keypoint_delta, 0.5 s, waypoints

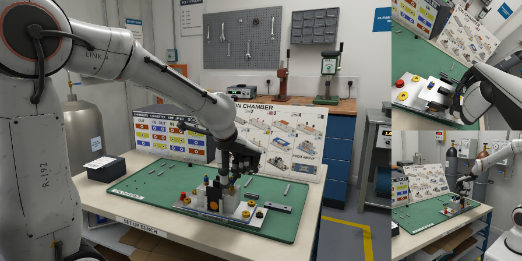R 100 387 756, 0 100 0, 58 0 82, 1, tips 24 51 153, 26 82 156, 9 64 89, -15 61 79, -31 59 72. Base. Camera 491, -1 27 96, 100 3 0

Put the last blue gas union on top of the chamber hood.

R496504499500500496505500503t500504500i500497498m500499500r500500500l501500500 B500500500
